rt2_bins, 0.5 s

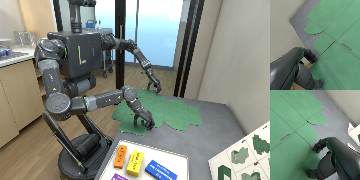R 519 -81 18, -9 -4 -100, 91 41 -10, 56, tips 15 11 124, 24 82 126, 7 83 125, -10 40 66, -22 39 59. L 403 369 18, -10 -1 -100, -99 -8 10, 56, tips 15 -11 124, 24 -82 126, 6 -82 126, -10 -41 66, -21 -39 60. Base. Camera 772 -702 557, -40 81 -43, 88 47 5

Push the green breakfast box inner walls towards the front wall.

0 116 130 128 128 128 128 108 128 128 128 128 128 128 127 128 128 128 128 128 128 128 128 116 130 128 128 128 128 110 128 128 128 128 128 128 128 127 128 128 128 128 128 128 128 128 128 128
